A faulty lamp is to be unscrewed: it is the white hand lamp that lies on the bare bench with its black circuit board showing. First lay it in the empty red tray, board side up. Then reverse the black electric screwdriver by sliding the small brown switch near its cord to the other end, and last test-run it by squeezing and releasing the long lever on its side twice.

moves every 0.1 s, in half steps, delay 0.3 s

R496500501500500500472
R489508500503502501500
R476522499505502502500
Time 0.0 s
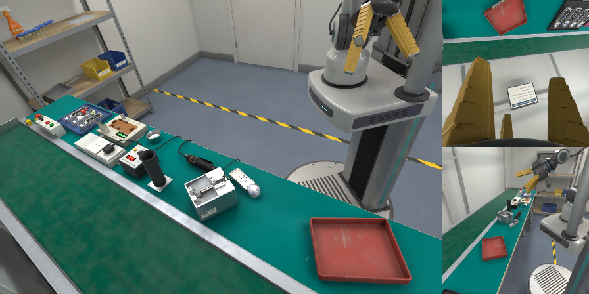C541 R566565376477559423596498471101e596499480

R460536496510504505500
R446550493514504507500
R436560491514506509500
R427566490513506510500
R424570493511506513500
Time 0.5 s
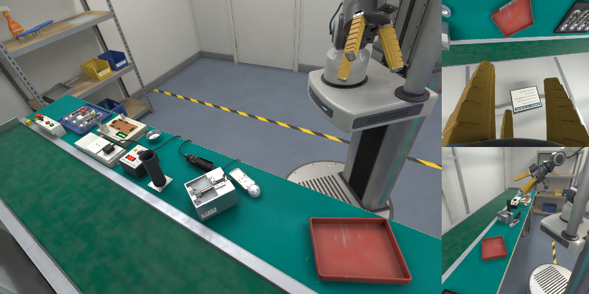C541 R561571375474563427595502468086e595498474

R423572496511504513500
R425574502511504511500
R426576508512506508500
R430578515515506505500
R433578520520506501500
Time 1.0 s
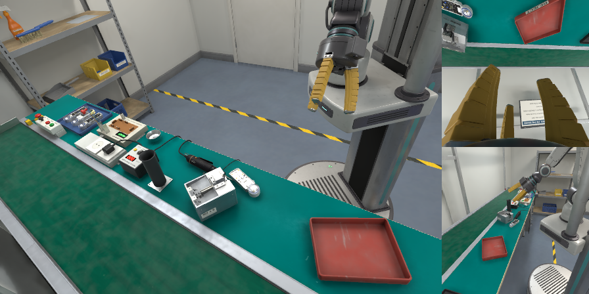C541 R543590372465568436593516466073e586497451

R435580526522506496500
R439582531525506492500
R443582535525508488500
R447582540525508486500
R449582544524508484500
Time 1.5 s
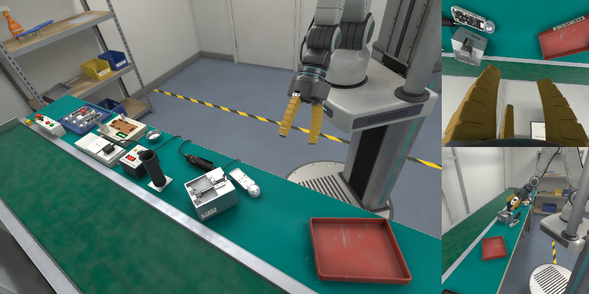C541 R526612375462578450591522465073e570504432

R449580546525508482500
R451580545524508480500
R452582547522508480500
R455578544521508481500
R458568540518506480500
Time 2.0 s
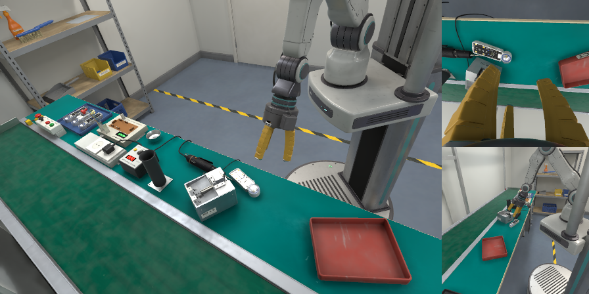C541 R513634385471592473591517463073e552516422

R466556535515504483500
R476542527510504487500
R485524517
R492508507501502497500
hold
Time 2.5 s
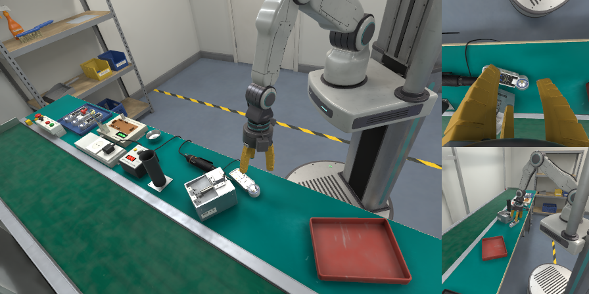C541 R503653395487599490591508460073e536532419

hold
hold
R501500502
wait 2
R501500504
hold
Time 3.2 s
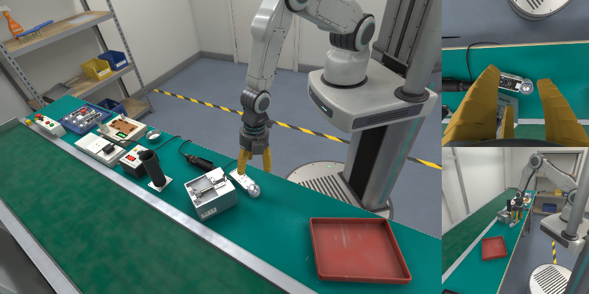C541 R501655396489599492591507459073e533535419

R499498503
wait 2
R490512502500502500500
R472532500500504500500
R466550501500506500500
R472560500
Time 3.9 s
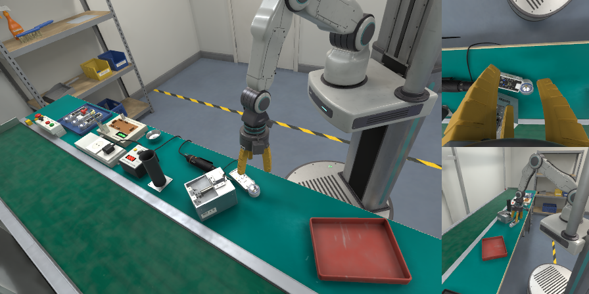C541 R501655396489599492591507459073e533535419

R483552500
R491538499498502501500
R497520499
hold
R501500502
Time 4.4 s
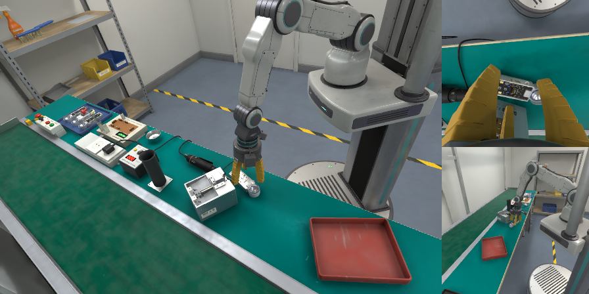C541 R495667396489599493590507456073e526547417

hold
hold
R501500502500500500470
hold
hold
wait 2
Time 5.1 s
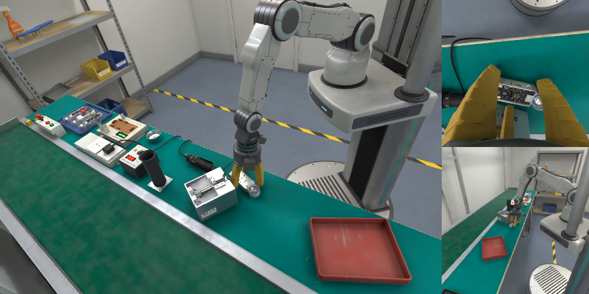C541 R494670395488599492589507455073e525550416

hold
hold
hold
hold
hold
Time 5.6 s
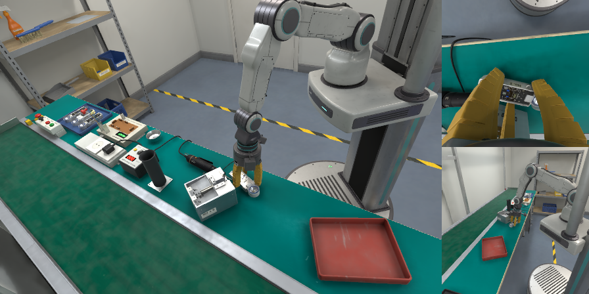C541 R494670395488599492589507456057e526549416

R504482505
R507462506
R510438505500498500500
R521430498500496500500
R539438474500488500500
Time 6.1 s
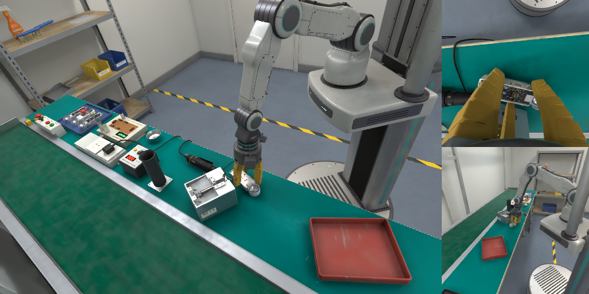C541 R495667396488599492589507456056e526548417

R556456452500482500500
R567476435500476500500
R570490427500474500500
R571498425500474500500
R569498425500474500500
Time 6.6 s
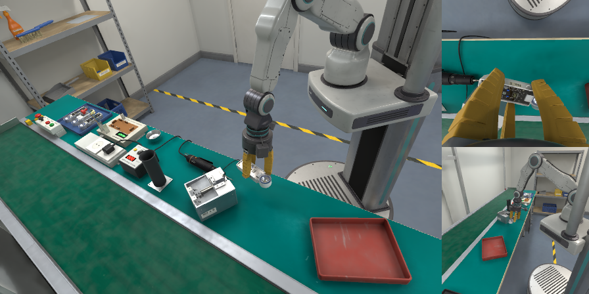C541 R505653389489599491593507465056e535535416

R570500427500474500500
R571498425500474500500
R571498425500476500500
R571498425500476500500
R570500427500476500500
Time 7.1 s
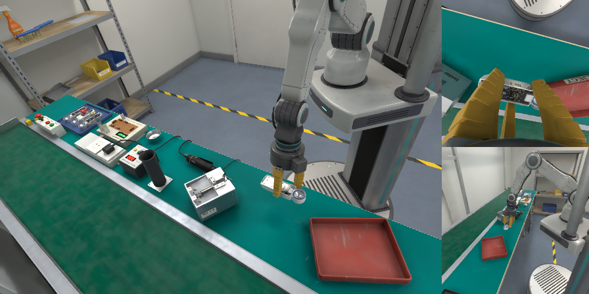C541 R523652369492599489599507489056e547535405

R570498427500478500500
R570500427498478501500
R571504429498478501500
R565510436500482500500
R557516443500484500500
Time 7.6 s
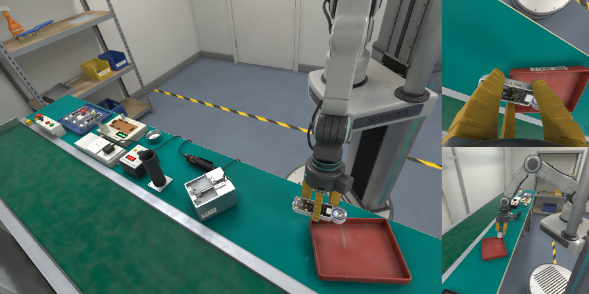C541 R542652348495599488599507511056e560538394

R543516457498488501500
R531512470498492501500
R516506485
hold
R499500503500500500500
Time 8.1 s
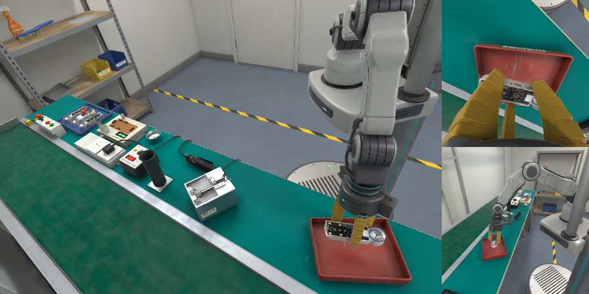C541 R557656333496599487596507526056e571546386

R499498503
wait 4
R496498501
R494498502
hold
hold
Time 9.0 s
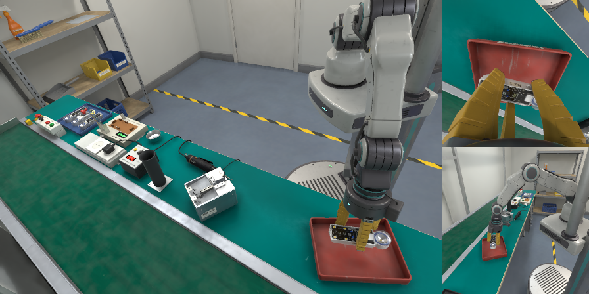C541 R559656332497599487596507527056e572548385

hold
R499522498
R500544496
R500550496
R499540496
R497528499
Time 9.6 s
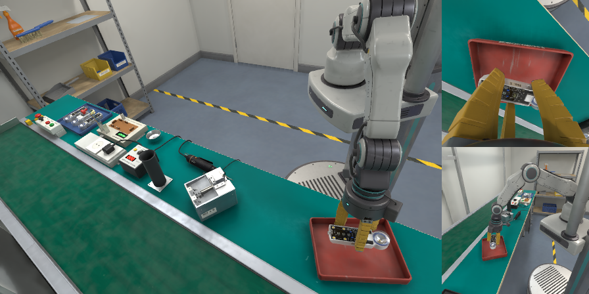C541 R558660332497599487596507527056e571552383

R498518501
hold
R499502503500500500520
R499498503
hold
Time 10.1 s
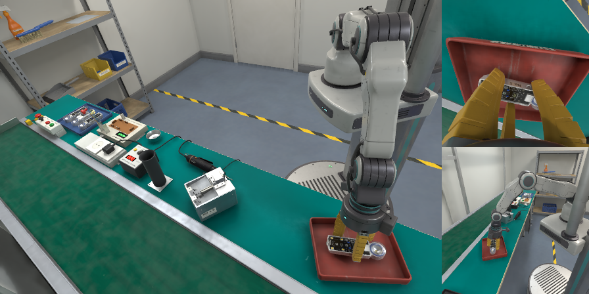C541 R558668331497599487596507527056e571557382

hold
hold
hold
hold
hold
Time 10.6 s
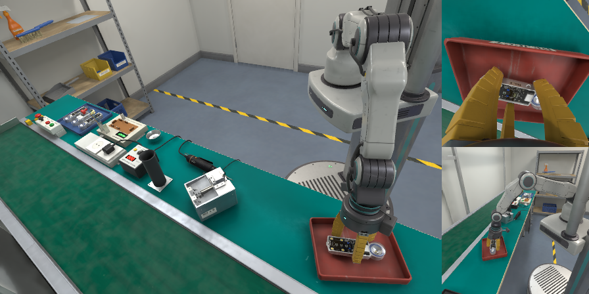C541 R558668331497599487596507527067e571558381

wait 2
R499480503494500500500
R499458503490500502500
R493436505484500504500
R485426510481500505500
R463426525476500510500
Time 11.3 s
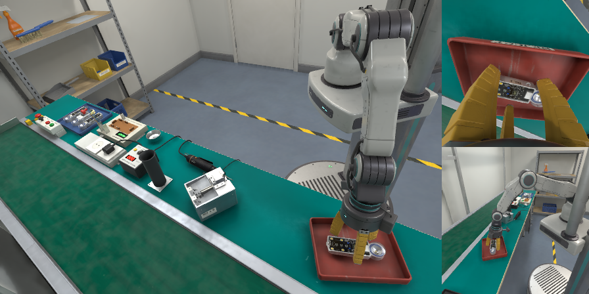C541 R558666331496599484596508526073e571556382

R445432541471500514500
R434436550470502516500
R429440554471504518500
R423448556473504519500
R420456559478504521500
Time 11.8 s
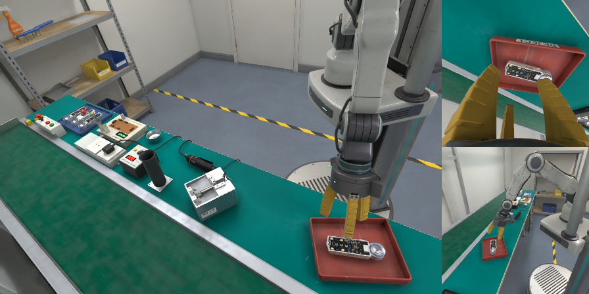C541 R550647337488592463595522523073e569536392

R417464563483504522500
R417474567489504521500
R414482571495506521500
R412490571499506520500
R412496571504506520500
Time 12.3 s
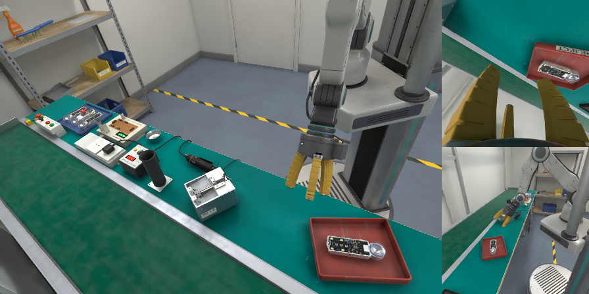C541 R530635352470578446589544513073e561525405

R415498572505506519500
R415500574507506519500
R413500575507508519500
R413500575509508518500
R415500574509508518500
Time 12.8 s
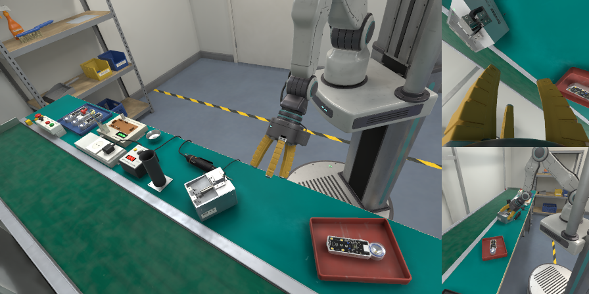C541 R506633372452572450579560510073e547525415

R415498574511506517500
R415502574511506517500
R415506574512508515500
R415510572512508515500
R415516568511506513500
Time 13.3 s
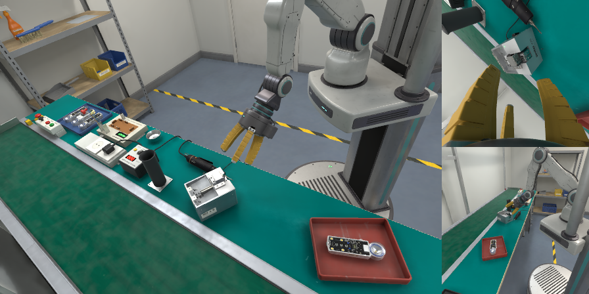C541 R484633390438567459569571512073e536528424

R414524566511506511500
R415532563510508509500
R420536559510506509500
R430536551509506507500
R440530543508504503500
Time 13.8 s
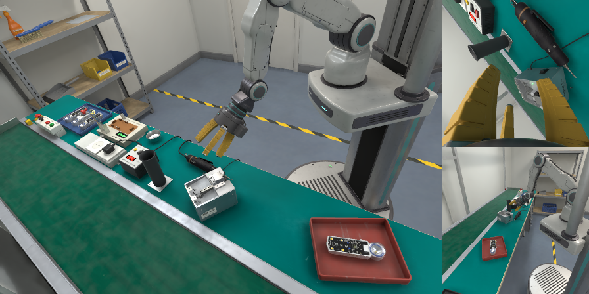C541 R464638405429564469562577515073e527534431

R455522533505504502500
R472514522503502503500
R488508513
R496500506
hold
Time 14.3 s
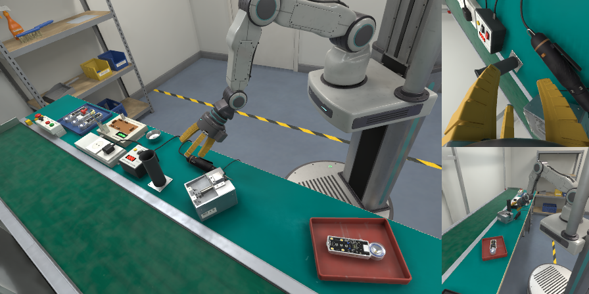C541 R448646415425562477560578518073e517545437

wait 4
R503500501
hold
hold
hold
R496510506500502500500
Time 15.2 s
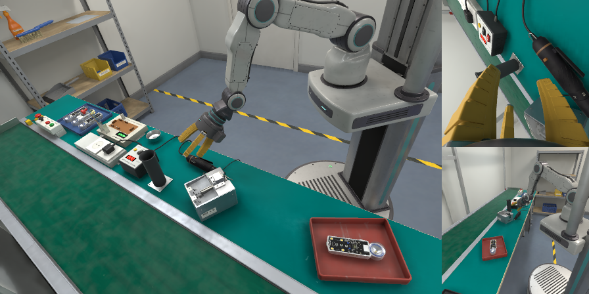C541 R447646416425562477559578518073e517547438

R492520512
R487528516500504500500
R485526517
R486520514500504500500
R490510513
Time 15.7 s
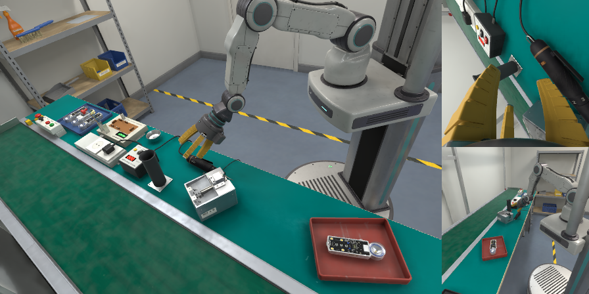C541 R445650418425562478559578518073e515550438

R490504513500502500500
R489500511500502500500
R489500511
R492500512500502500500
R494500511
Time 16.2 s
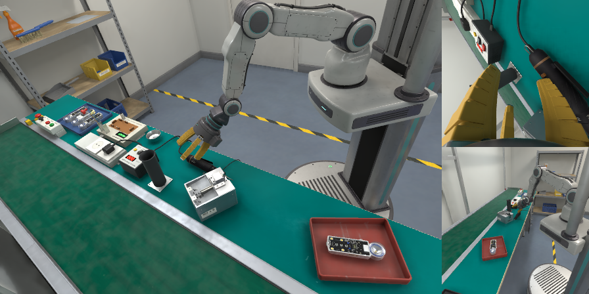C541 R442653421424562480560578516073e513554440

R492500507500502500500
R495500504
hold
hold
R499500503
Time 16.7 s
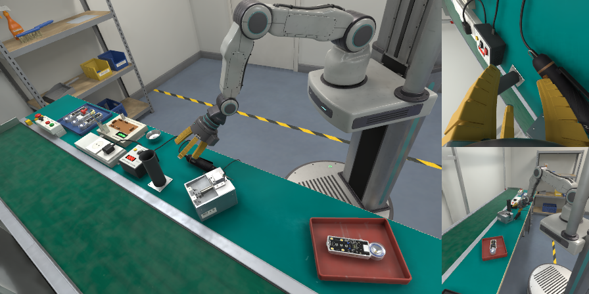C541 R440653423424562481560578515073e513554441

hold
hold
R509496496503498492505
R517494489507494484500
R521496487513488480500
R522502491517484478500
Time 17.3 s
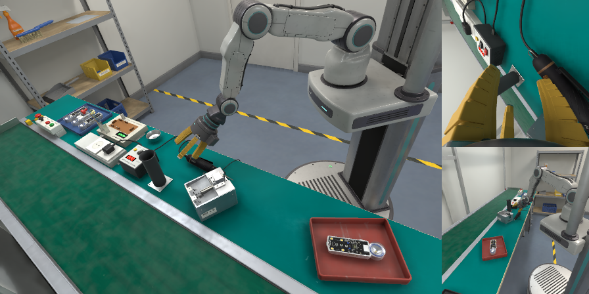C541 R440653423424562481560578515073e513554441

R521506494520482479500
R519508495520480479500
R519510495519480477500
R519510495519480477500
R520508496517480478500
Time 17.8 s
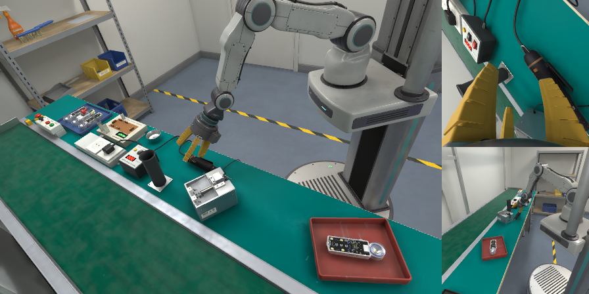C541 R445653420438577483570564532079e515549440

R520508496517478478500
R518510497517478478500
R518510497515478477500
R520510496515478477500
R519510495515476477500
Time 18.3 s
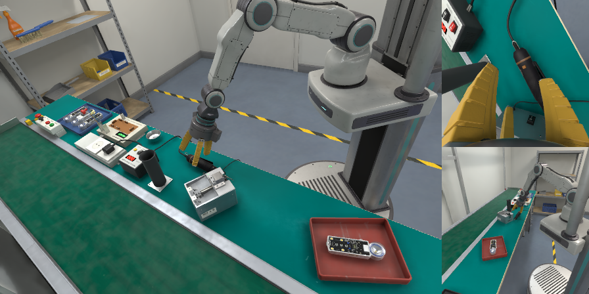C541 R450656419458590488572541555079e516549438

R520518496513476478500
R518526497511480479500
R512538497507488486500
R504544500502494495500
R501540502
